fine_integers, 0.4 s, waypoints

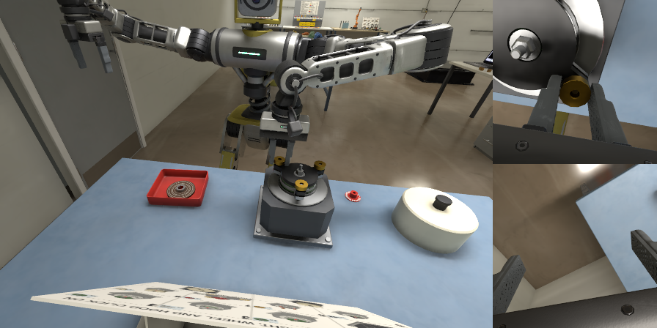R 350 -421 332, 0 0 -100, 7 100 0, 110. L 380 196 167, -1 0 -100, 21 -98 0, 29. Base. Camera 875 290 498, -77 -29 -57, -37 93 2
35044,-42058,33190,-1145,-31368,-37,11000,37995,19584,16746,31213,3329,-130,2871,0,0,0

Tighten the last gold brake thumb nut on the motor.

35059,-42026,33178,-1146,-31361,-29,11000,38109,19690,16742,29771,-9739,13,4271,13,-6,-4
